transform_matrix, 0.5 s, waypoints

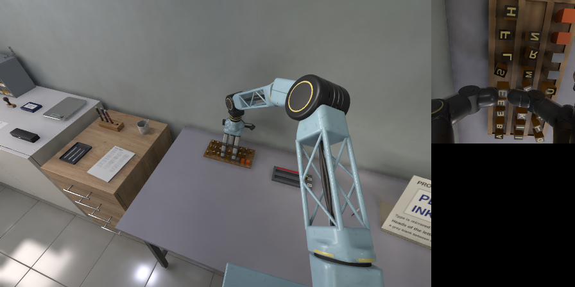R 820 332 807, 1 0 -100, -100 6 -1, 10, tips 0 -18 158, 30 105 172, 0 16 160, -30 103 172. Camera 18 224 1646, 67 17 -72, 25 -97 0
matrix: -0.059 -0.998 0.010 0.820 -0.998 0.059 0.000 0.332 -0.001 -0.009 -1.000 0.807; gripper: 0.010; thumb: 0.000 -0.018 0.158; index: 0.030 0.105 0.172; middle: 0.000 0.016 0.160; ring: -0.030 0.103 0.172

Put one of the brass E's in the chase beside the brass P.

matrix: -0.063 -0.997 0.051 0.791 -0.998 0.063 -0.015 0.232 0.012 -0.052 -0.999 0.840; gripper: 0.000; thumb: 0.000 -0.013 0.155; index: 0.030 0.102 0.174; middle: 0.000 0.008 0.156; ring: -0.030 0.095 0.176
